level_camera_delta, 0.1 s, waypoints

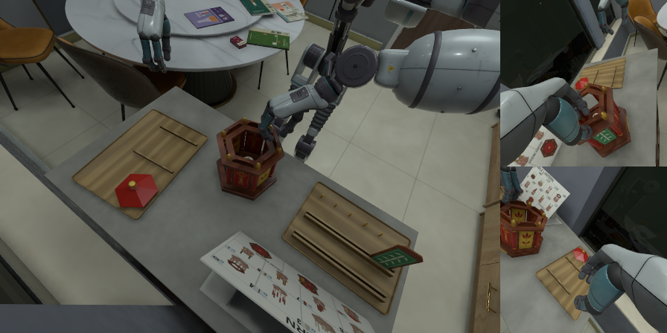R -237 452 663, 0 100 0, -19 0 -98, 38, tips 22 29 153, 34 87 155, 9 88 155. L 123 489 426, -6 100 -3, 98 7 19, 23, tips 22 -36 153, 34 -79 155, 9 -79 155. Base. Camera 704, 8 85 53, 100 -9 0

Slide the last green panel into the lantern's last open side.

R501499500500500500499t500501500i499500499m500500500 L536473465500500500501t500501500i500500500m500500499 B501501500
